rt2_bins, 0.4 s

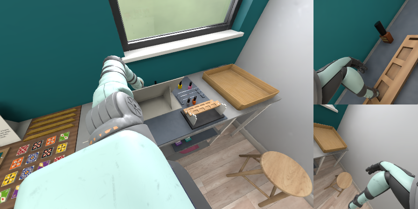R 494 -199 558, 0 0 -100, 100 0 0, 81, tips 13 -10 103, 18 89 104, 3 90 105. L 271 746 27, 0 0 -100, -40 -92 0, 57, tips 13 -4 104, 18 -74 105, 4 -74 105. Base. Head 60 48. Camera 66 70 667, 28 58 -76, 86 -50 -6

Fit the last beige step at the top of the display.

0 128 128 128 128 128 128 0 128 128 128 128 128 128 128 128 128 118 140 128 128 128 128 77 128 128 128 128 128 128 128 128 128 128 128 128 128 128
